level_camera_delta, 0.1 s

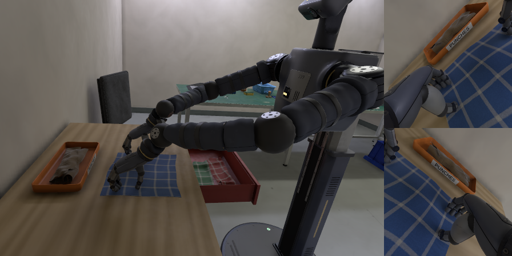R -185 464 854, -1 100 0, -98 -1 -19, 44, tips 15 18 125, 21 76 125, 4 76 125, -12 77 122, -28 79 109. L -167 464 639, -1 100 0, 100 1 -1, 44, tips 15 -17 125, 21 -76 125, 4 -76 125, -12 -77 121, -27 -79 109. Base. Camera 1279, 3 36 93, 100 -9 0

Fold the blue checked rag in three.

R500501500500500500499t500500500i500500500m500500500r500500500l500500500 L500501500500500500501t500500500i500500500m500500500r500500500 B500500500
